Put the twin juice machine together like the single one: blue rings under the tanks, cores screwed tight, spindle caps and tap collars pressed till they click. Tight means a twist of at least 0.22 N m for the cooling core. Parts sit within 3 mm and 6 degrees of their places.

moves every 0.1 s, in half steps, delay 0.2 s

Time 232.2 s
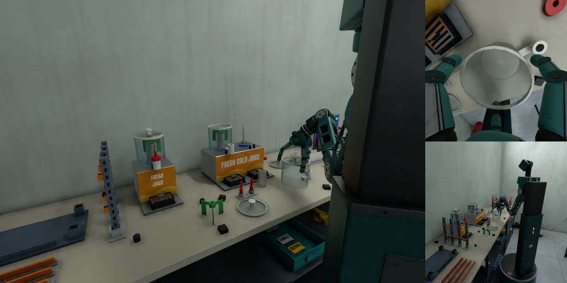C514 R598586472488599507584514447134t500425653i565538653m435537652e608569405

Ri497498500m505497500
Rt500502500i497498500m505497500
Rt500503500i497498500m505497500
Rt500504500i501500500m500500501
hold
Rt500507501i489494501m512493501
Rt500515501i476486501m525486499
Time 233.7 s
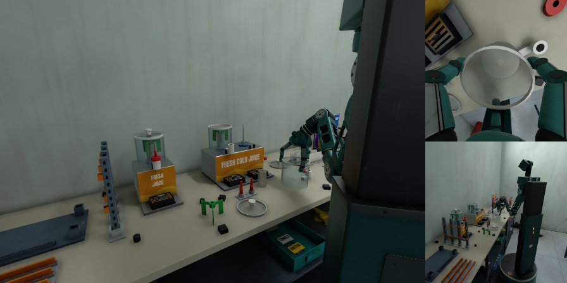C514 R597586472488599507584513447117t500434653i559534653m443533653e608569405

R500466500
R500476500
hold
hold
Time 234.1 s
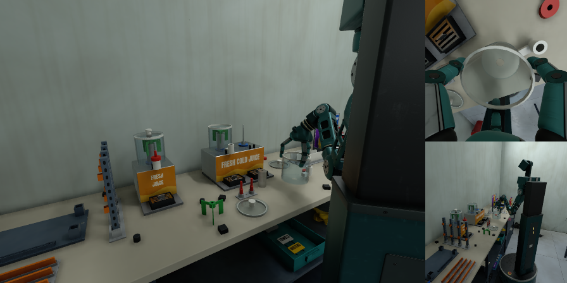C514 R598580472488599507584514447117t500434653i559534653m443533653e609567409

hold
R496476516518490486500
R490456533535478472500
R485454543545468458500
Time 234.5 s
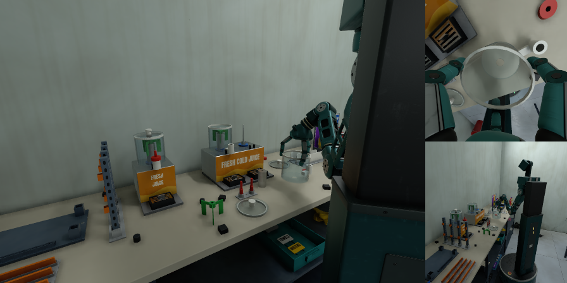C514 R598578472489599508584513448117t500434653i559534653m443533653e609567409

R487462547548462449500
R487464547546456444500
R489464547544454442500
R491464547540452440500
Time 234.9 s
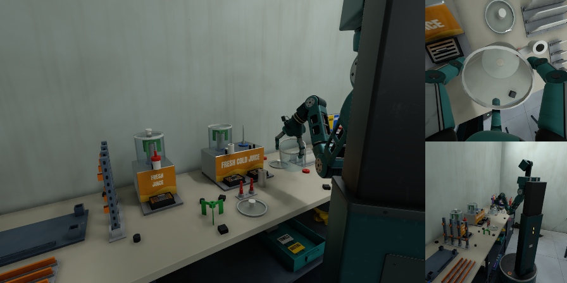C514 R596569483515590541596496473117t500434653i559534653m443533653e603566411

R493462550535450437500
R493460550531450437500
R493460550527450436500
R495458548525448434500
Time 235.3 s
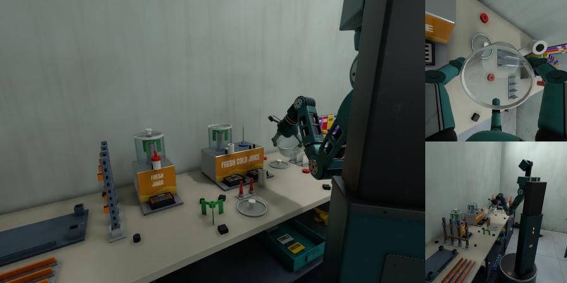C514 R594561495530563572590456502117t500434653i559534653m443533653e597567411

R497454546523448434500
R495452546519450434500
R493450546517450433500
R493450544513448431500
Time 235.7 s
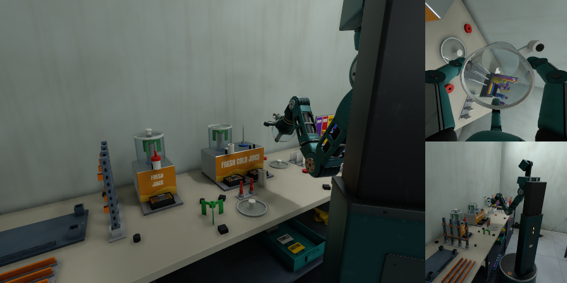C514 R593551506522536591553417520117t500434653i559534653m443533653e595565413

R493448544511450431500
R493446544507450430500
R494446542505450430500
R490446539503450430500
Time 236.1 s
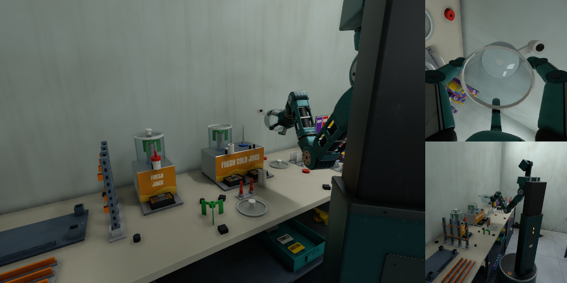C514 R591539516499521598495402521117t500434653i559534653m443533653e595561420

R488444539501452430500
R484442537497452431500
R481442532495452431500
R475444528493450431500
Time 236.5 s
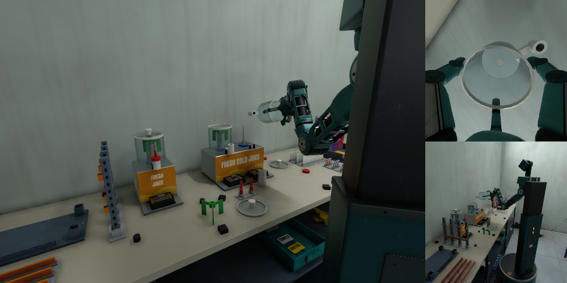C514 R588528525475528593440420508117t500434653i559534653m443533653e595551431

R468448521489450430500
R456452514487452432500
R445458506483452434500
R431464503479450435500
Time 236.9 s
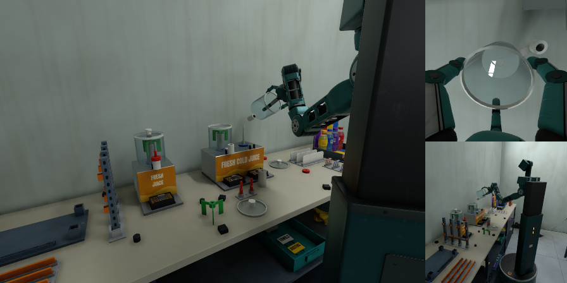C514 R582517531464552577409461483117t500434653i560534653m443533653e593535443

R424468500474450439500
R414474497470452441500
R408482492468456444500
R415490483469460452500
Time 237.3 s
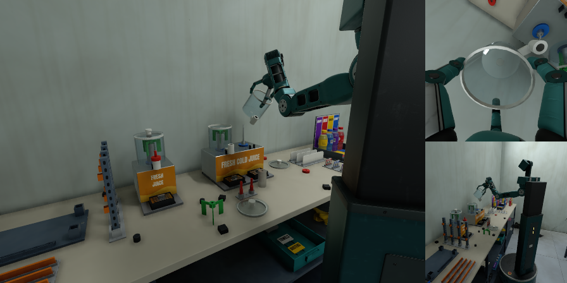C514 R567510531471581551413500451117t500434653i560534653m443533653e581516450

R424498474472464459500
R433504471474468463500
R443512468477472469500
R455522465481478474500
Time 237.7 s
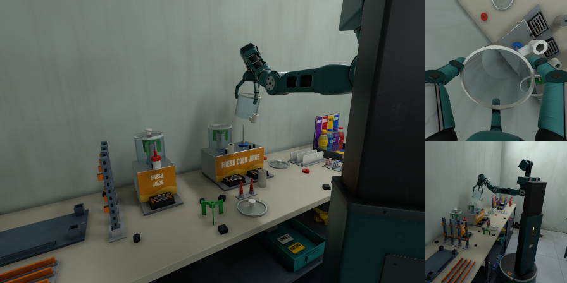C514 R549510526493597524434514426117t500434653i559534653m443533653e566494449

R474518477488486485500
hold
R502498500
hold
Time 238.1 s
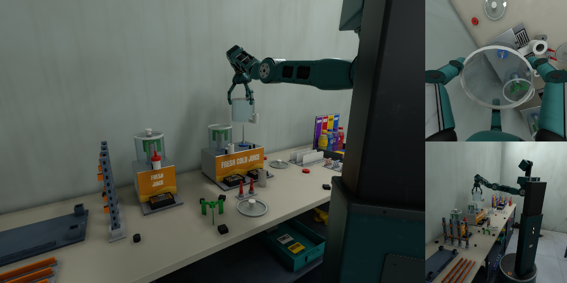C514 R541513520507599512448514416117t500434653i559534653m443533653e559483445

hold
hold
R502506496
R504514496498500500500
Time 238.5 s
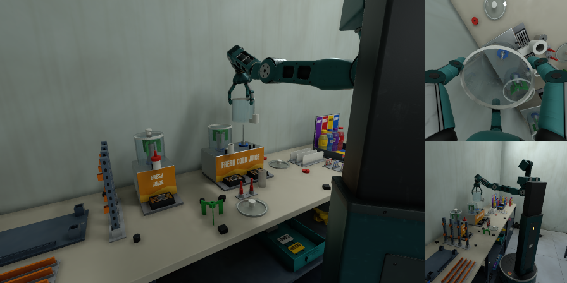C514 R542513521506599512448513416117t500434653i559534653m443533653e559483445

R504528496
R502538498
R500544498
R500542500
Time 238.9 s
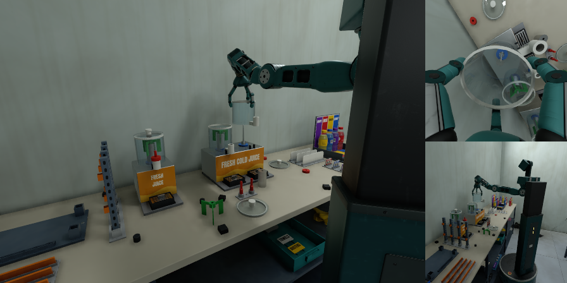C514 R542518520506599511447513416117t500434653i559534653m443533653e559488445

R500542498
R500542498
R500544498
R500544498
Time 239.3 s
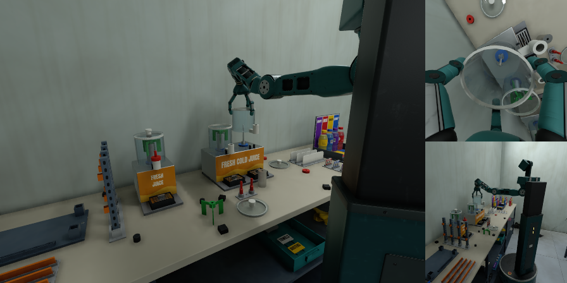C514 R542528520506599511448513416117t500434653i559534653m443533653e559498445

R500544498
R500540500
R502530500
R502524498
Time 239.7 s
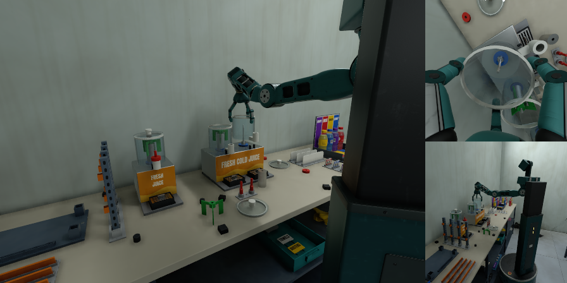C514 R542538520506599511448513416117t500434653i559534653m443533653e559506444

R500520498
R500518498
R500518500
R500514500
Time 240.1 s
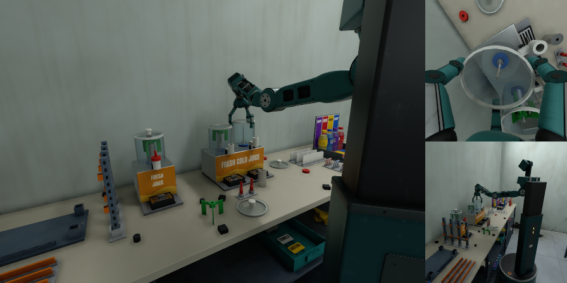C514 R542544520506599511448513416117t500434653i559534653m443533653e560510444

R502508498
hold
hold
Rt500511500i484490501m517490500
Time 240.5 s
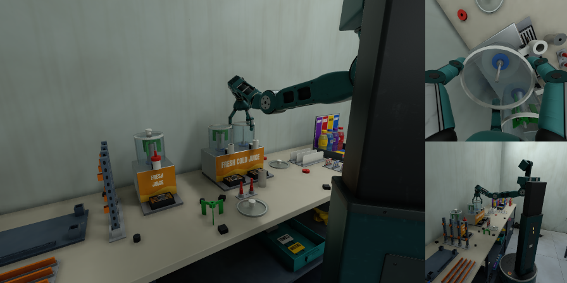C514 R542547520506599512448513416117t500434653i559534653m443533653e560512443

R500500500t500501500i500500501m500500501
Rt500499500i501500500m499500500
Rt500499500i501501500m499501500
Rt500498500i501501500m499501500
Rt500498500i502501500m498501500
Rt500493500i505503500m494504500
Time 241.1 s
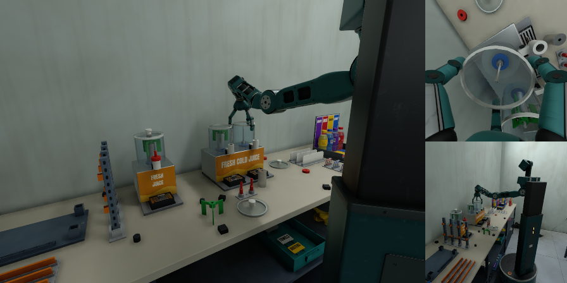C514 R542547520506599511448513416123t500431653i562536653m441534653e560511443

Rt500494500i504502500
Ri501501500
hold
hold
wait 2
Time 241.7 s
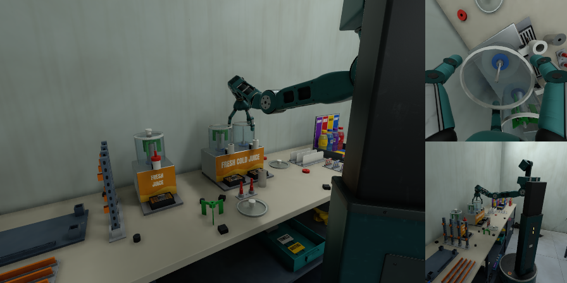C514 R542547520506599511448513416134t500424653i565538653m435538653e560511443

R500482500
R500460498
R505448494
R509446491t500503500i498499500m502499500
R514460483500496500500t500509500i493496500m507496500
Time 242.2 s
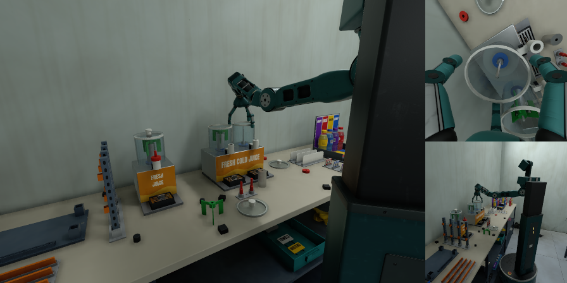C514 R542541520506599511448513416134t500424653i565538653m435538653e560509444

R519476476500494500500t500512500i490494500m510494500
R519484468500494500500t500510500i490494500m510494500
R516486463500492500500t500506500i490494500m510494500
R515490457500492498500t500504500i490494500m510494500
